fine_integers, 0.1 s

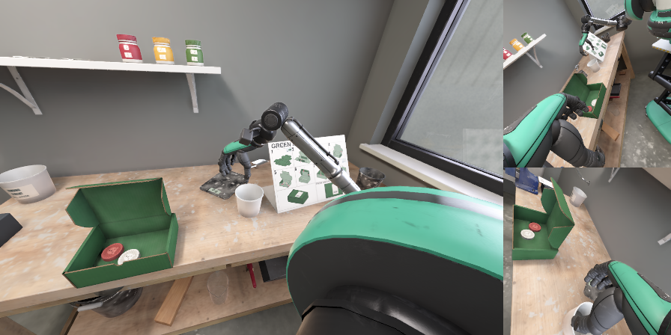R 410 -365 240, 1 0 -100, 98 22 1, 63, tips 16 7 124, 21 85 126, 3 85 126, -12 86 121, -27 88 110. L 478 298 332, -7 -14 -99, -10 99 -14, 76, tips 15 -1 125, 21 -92 126, 4 -92 125, -13 -93 122, -28 -94 108. Base. Head -48 28. Camera 85 -68 524, 57 -65 -50, -74 -67 4
40956,-36510,23986,19603,24521,103,6283,1551,750,12420,2133,8546,12564,347,8519,12560,-1225,8575,12139,-2730,8775,10952,47830,29834,33186,1467,-30503,2168,7620,1509,-88,12473,2113,-9208,12564,400,-9209,12516,-1274,-9273,12195,-2755,-9363,10760,0,0,0,-8350,4900

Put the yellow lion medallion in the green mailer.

40941,-41116,26759,20031,24197,-60,6280,1528,719,12420,2130,8562,12564,349,8535,12562,-1223,8591,12140,-2802,8733,10948,47837,29848,33186,1463,-30507,2154,7614,1514,-95,12475,2109,-9224,12563,403,-9225,12517,-1271,-9289,12195,-2766,-9305,10808,1,-17,0,-8347,4901
